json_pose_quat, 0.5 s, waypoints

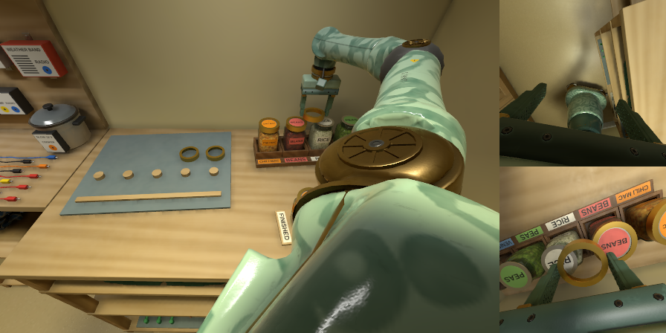R 238 -763 181, -2 0 -100, 88 47 -1, 73. L 569 149 186, -3 0 -100, 0 -100 0, 110. Base. Head -59 45. Camera 87 -70 581, 36 -61 -70, -86 -51 0
{"right": {"position": [0.238, -0.763, 0.181], "rotation": [0.009, -0.517, -0.856, 0.003], "gripper": 0.073}, "left": {"position": [0.569, 0.149, 0.186], "rotation": [0.001, -1.000, 0.000, 0.016], "gripper": 0.110}, "base": [0.000, 0.000, 0.000], "head": [-1.035, 0.779]}

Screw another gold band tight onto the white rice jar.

{"right": {"position": [0.239, -0.764, 0.180], "gripper": 0.067}, "left": {"position": [0.570, 0.149, 0.186], "rotation": [0.002, -1.000, 0.000, 0.015]}, "base": [-0.033, -0.020, 0.000]}
